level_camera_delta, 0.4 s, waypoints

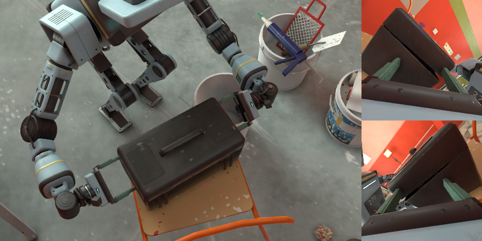R -203 1313 537, 82 12 56, 42 54 -73, 107. L 155 1323 762, -80 -15 -58, -42 -55 72, 107. Camera 1975, -1 87 49, 100 1 0

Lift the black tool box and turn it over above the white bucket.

R497505500503497502498 L497500501502503502497
